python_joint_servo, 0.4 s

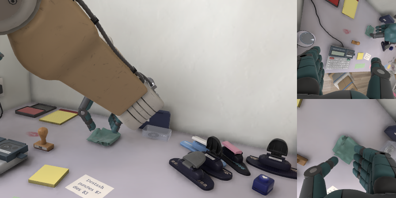R joints 25 47 85 -136 108 -79, 514 -511 74, 1 -6 -100, -15 -99 6, 49, tips 0 -41 181, 43 34 184, 14 34 184, -14 34 184, -43 34 184. L joints 74 -6 55 38 -115 106, 598 -119 270, -15 -40 -90, -40 -81 42, 156, tips 0 97 180, 43 -93 183, 14 -93 183, -14 -93 183, -43 -93 183. Torso joints 472. Camera -293 -282 426, 86 -43 -29, -43 -90 7
right.servo_j([0.432, 0.825, 1.485, -2.382, 1.882, -1.371])
right.gripper.move(0.049)
right.move_thumb(0.000, -0.041, 0.181)
right.move_index(0.043, 0.034, 0.184)
right.move_middle(0.014, 0.034, 0.184)
right.move_ring(-0.014, 0.034, 0.184)
right.move_little(-0.043, 0.034, 0.184)
left.servo_j([1.288, -0.098, 0.964, 0.670, -2.005, 1.842])
left.gripper.move(0.156)
left.move_thumb(0.000, 0.097, 0.180)
left.move_index(0.043, -0.093, 0.183)
left.move_middle(0.014, -0.093, 0.183)
left.move_ring(-0.014, -0.093, 0.183)
left.move_little(-0.043, -0.093, 0.183)
torso.move(0.472)

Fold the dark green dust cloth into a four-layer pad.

right.servo_j([0.492, 0.769, 1.454, -2.467, 1.877, -1.887])
right.gripper.move(0.038)
right.move_thumb(0.000, -0.034, 0.180)
right.move_index(0.043, 0.031, 0.184)
right.move_middle(0.014, 0.031, 0.184)
right.move_ring(-0.014, 0.031, 0.184)
right.move_little(-0.043, 0.031, 0.184)
